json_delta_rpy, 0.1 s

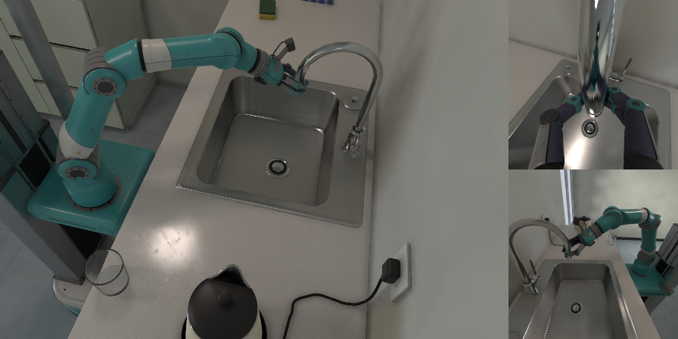R 595 246 1142, 77 34 -54, 41 -91 0, 12, tips 0 -13 121, 10 10 121, -10 16 123. Camera 608 -514 1791, -9 58 -81, 98 22 5

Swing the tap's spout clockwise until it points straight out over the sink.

{"arm": {"position": {"x": -0.3, "y": 5.2, "z": -0.4}, "rotation": {"roll": 0.1, "pitch": 0.0, "yaw": 0.6}, "grip": 0.00}}
